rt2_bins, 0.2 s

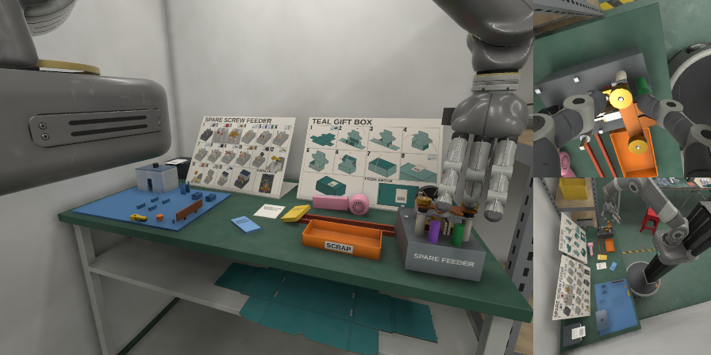R 487 -468 961, 0 -1 -100, -97 26 0, 31, tips 0 -29 176, 30 123 159, 0 26 178, -30 122 160. Base. Camera -98 -325 1130, 87 40 -27, 42 -91 -1

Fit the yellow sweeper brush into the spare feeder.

0 127 134 139 129 127 133 203 128 128 128 128 129 127 128 128 128 128 129 127 128 128 128
